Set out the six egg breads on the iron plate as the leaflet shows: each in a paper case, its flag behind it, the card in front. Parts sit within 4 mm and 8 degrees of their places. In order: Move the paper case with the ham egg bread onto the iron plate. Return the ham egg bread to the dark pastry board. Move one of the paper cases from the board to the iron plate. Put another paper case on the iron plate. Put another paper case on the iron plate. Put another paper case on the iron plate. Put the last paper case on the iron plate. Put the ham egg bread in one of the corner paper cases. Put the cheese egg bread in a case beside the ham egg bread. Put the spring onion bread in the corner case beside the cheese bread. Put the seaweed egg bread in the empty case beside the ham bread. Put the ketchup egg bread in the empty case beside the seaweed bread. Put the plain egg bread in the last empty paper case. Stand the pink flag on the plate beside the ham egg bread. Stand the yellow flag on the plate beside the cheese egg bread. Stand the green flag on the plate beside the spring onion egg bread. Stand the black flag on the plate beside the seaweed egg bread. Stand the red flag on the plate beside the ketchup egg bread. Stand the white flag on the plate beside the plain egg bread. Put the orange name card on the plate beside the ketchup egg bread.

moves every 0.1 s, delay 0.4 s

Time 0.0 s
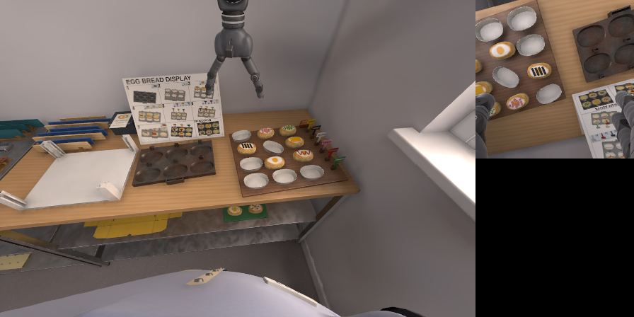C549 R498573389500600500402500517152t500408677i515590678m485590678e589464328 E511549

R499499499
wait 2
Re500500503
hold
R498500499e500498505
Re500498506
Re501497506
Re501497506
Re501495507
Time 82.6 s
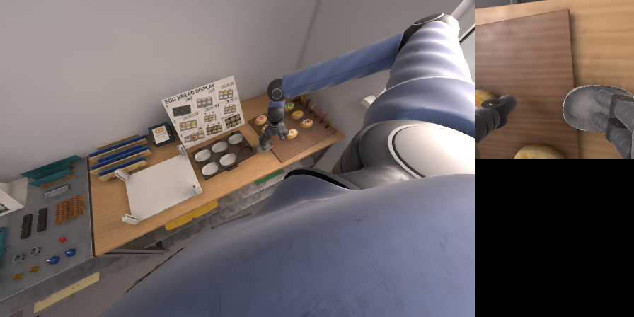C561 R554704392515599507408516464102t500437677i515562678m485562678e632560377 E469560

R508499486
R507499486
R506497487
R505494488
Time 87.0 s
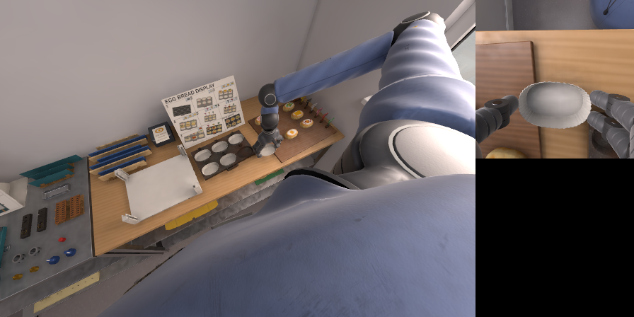C560 R542697377512599506410513459092t500441676i515556678m485555678e626560381 E469560

R460496502497495507500e485504507
R468497502497496506500
R480498501498498504500
R490499500
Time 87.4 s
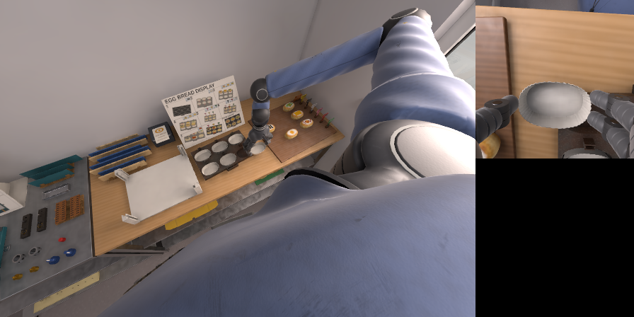C561 R526696378504600502412504453092t500441676i515555678m485555678e618560386 E469560

hold
R500498498500500501500
R500498498
R500500498
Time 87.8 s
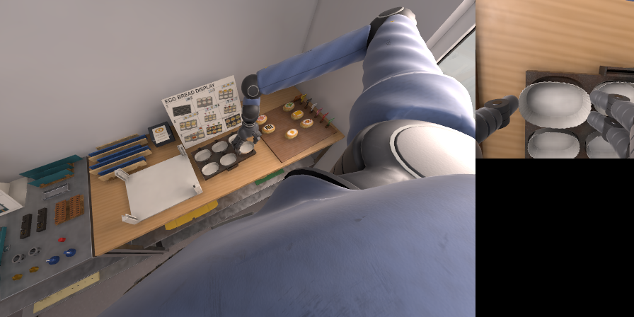C561 R512695379497600498415496448092t500441676i515555678m485555678e612561389 E469560

R500506498
R500512498500499500500
R499513499
R500512499
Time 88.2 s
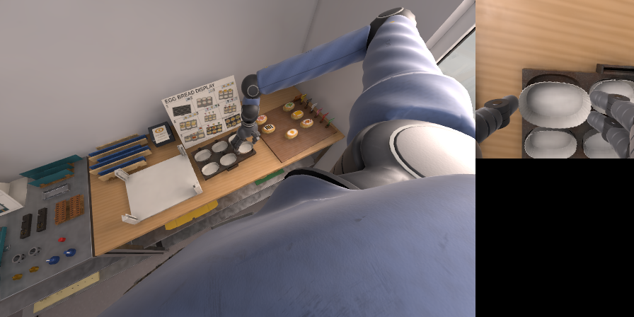C561 R511695379496600497415495448092t500441676i515555678m485555678e612561389 E469560

R500511498
R500508498
R500503498t500501500i500499500m500499500
R500500498t500499500i500501500m500501500
